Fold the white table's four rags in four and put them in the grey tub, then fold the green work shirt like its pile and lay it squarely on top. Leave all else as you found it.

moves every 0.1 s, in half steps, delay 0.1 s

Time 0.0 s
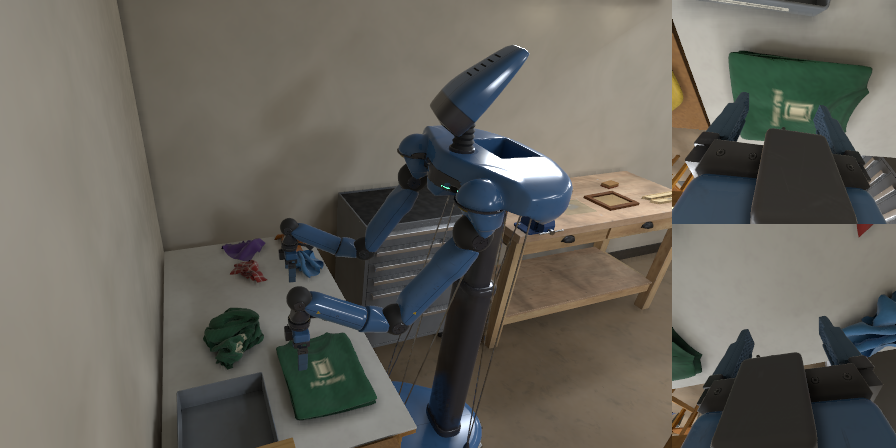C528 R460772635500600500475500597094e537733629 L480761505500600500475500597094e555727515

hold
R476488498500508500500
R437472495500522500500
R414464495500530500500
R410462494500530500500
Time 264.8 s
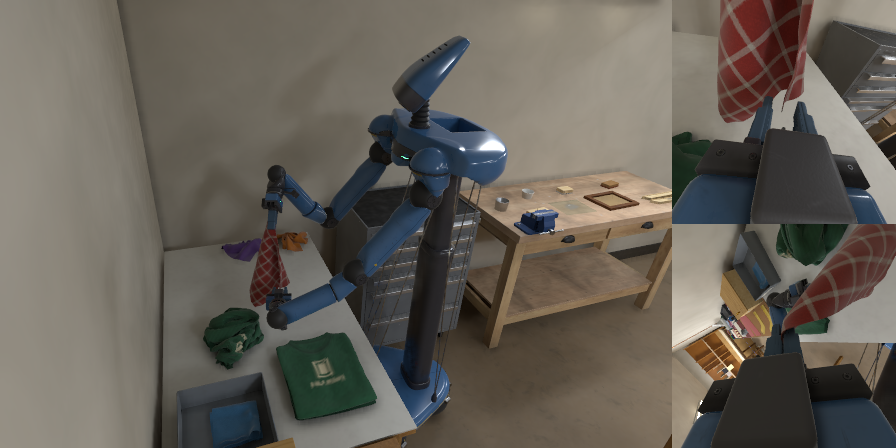C528 R445705614497569428513572568006e500722673 L453767601493522597600500507039e526720567

hold
hold
hold
hold
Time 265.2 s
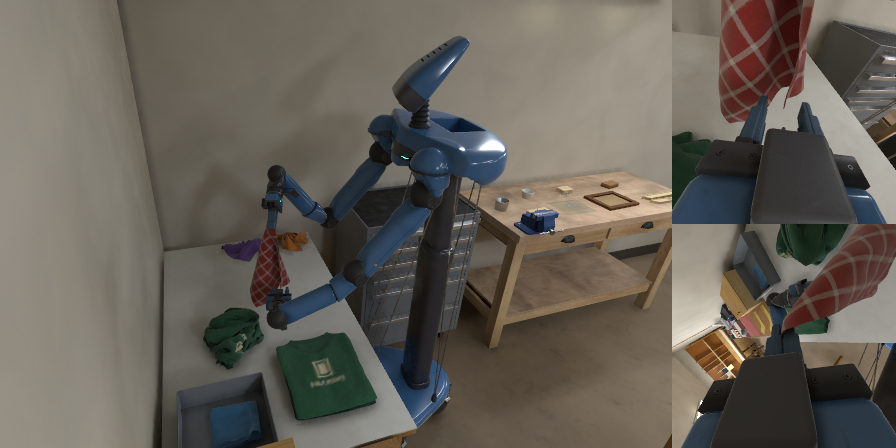C528 R445705614497569428513572568006e500722673 L453767601493522597600500507044e526720567

hold
hold
hold
hold
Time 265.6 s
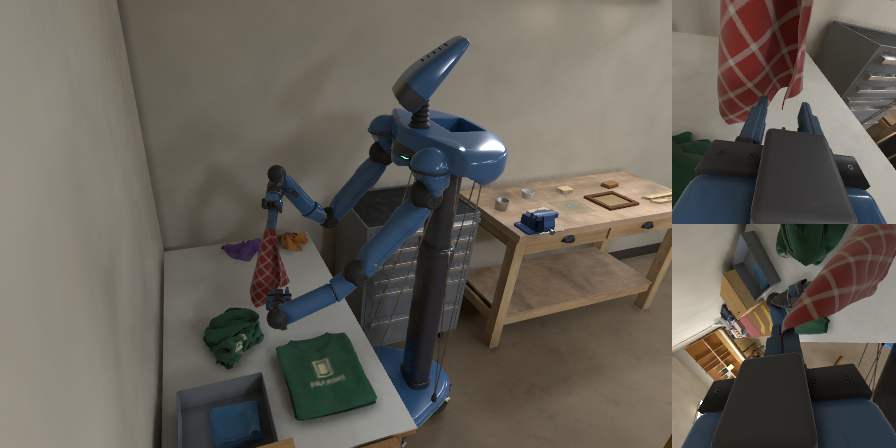C528 R445705614497569428513572568006e500722673 L453767601493522597600500507044e526720567

hold
hold
hold
hold
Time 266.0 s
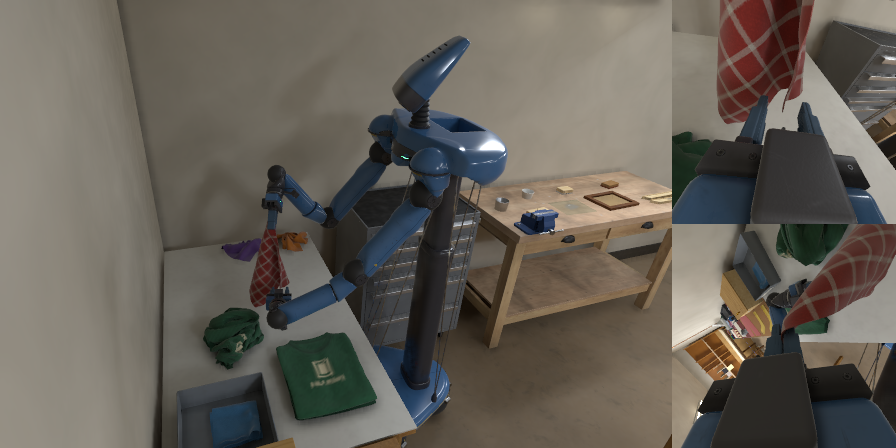C528 R445705614497569428513572568006e500722673 L453767601493522597600500507044e526720567

hold
hold
hold
hold
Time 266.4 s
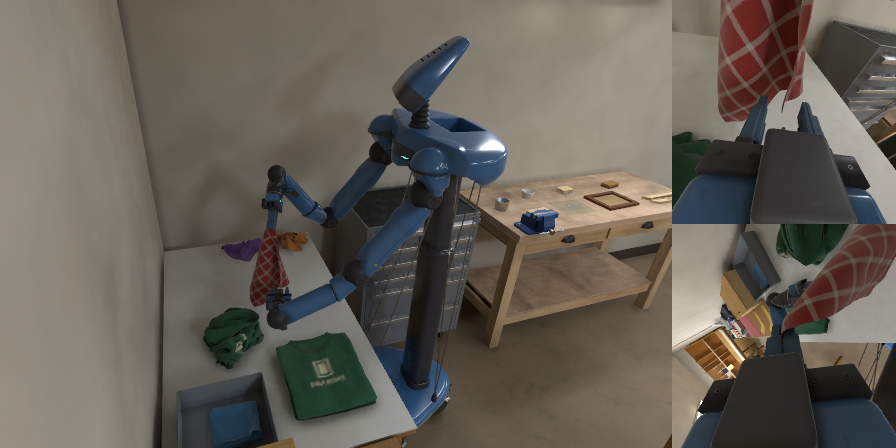C528 R445705614497569428513572568006e500722673 L453767601493522597600500507044e526720567

hold
hold
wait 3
L501498511
L501498521
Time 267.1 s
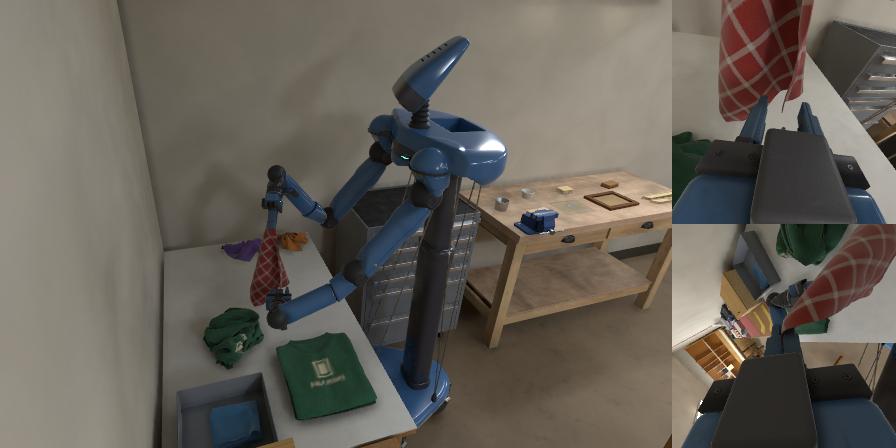C528 R445705614497569428513572568006e500722673 L453767601493522597600500507044e526720567

L500498526
L498498524
L500498523
L499498520
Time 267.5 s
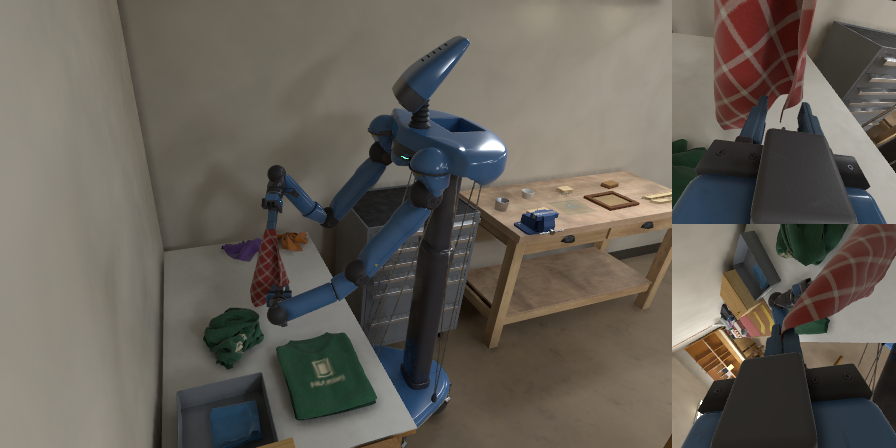C528 R445705614497569428513572568006e500722673 L453767606493522597600500507044e528722570

L500498513
hold
hold
hold
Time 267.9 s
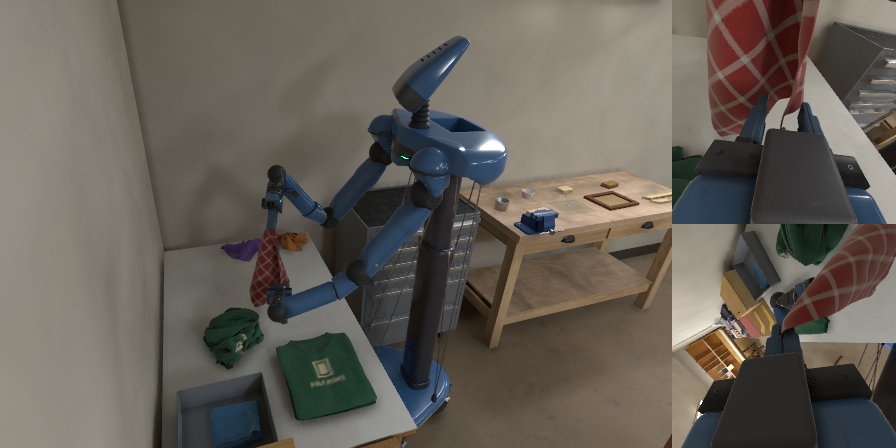C528 R445705614497569428513572568006e500722673 L453766609493522597600500507044e528723571

hold
L500500500500500500495
hold
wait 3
L502498501500500500495
